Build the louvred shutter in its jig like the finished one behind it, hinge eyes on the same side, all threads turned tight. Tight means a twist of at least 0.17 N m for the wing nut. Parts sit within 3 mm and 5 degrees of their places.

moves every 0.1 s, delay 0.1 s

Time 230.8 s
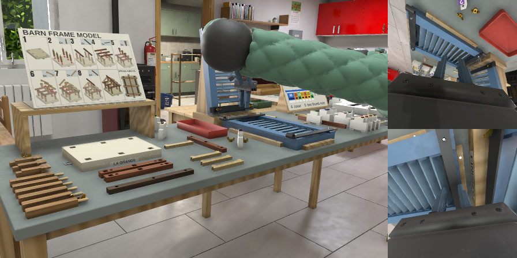C514 R563564653500600500438500578027e688506632 L551533581532588535417509555027e521496436

R553485506500489500500 L502515501491482503500
R557491506500488500500 L503515501491482502500
R558495505499487500500e548500515 L503516500491481502500
R557496504499487500500 L502516500491481502500
R556495504500487500500 L502515499491482503500
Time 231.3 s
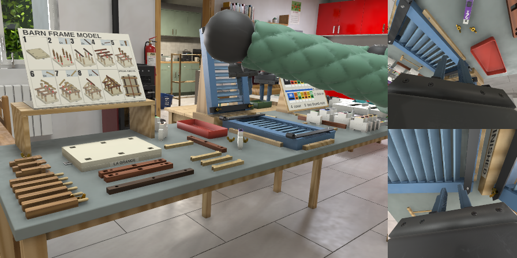C514 R593558656500600500421499561027e720500643 L552543582517595527402512518027e522490441

R557495505500488499500 L502517499490482503500e503492522
R557495505499488499500 L503516500490481503500e504490524
R558495505499487500500 L503515500491481502500e504492524
R556495504500487500500 L503514499491482502500e504494525
R556495504500488499500 L503515498491482502500e504495525
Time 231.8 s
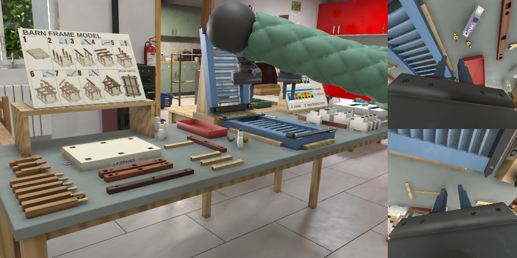C514 R622556659499600501409499541027e749501647 L553552581506599514402508483027e524485450

R555495504499488499500 L503516499491482503500e505495528
R558495505499488500500 L502520499491482503500e505497529
R557495505500487500500 L503525499493485502500e503503527
R557495505500487500500 L502531499495489501500e501508523
R556495504500488499500 L501534499497494501500
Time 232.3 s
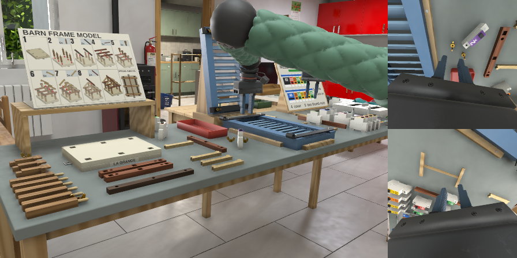C514 R651554663499600501402499519027e777503645 L554565581500600501410501456027e525484459

R557495504499488499500 L500535498
R554494504499488500500 L501531499
R553494504500488500500e541506486 L500529499
R543495502500490499500 L500521499
R530496501500493499500 L500513498
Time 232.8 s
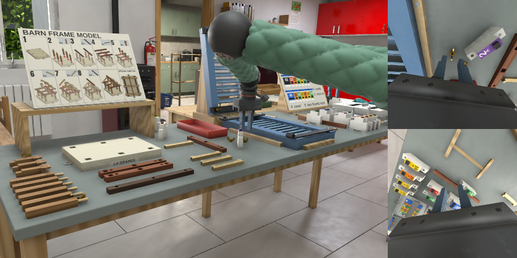C514 R677552666499600500400499500027e799506639 L554580581500600500411500454027e524490463

R514498500 L499506499
L499502499e501501507
hold
R499498499500500500500
hold
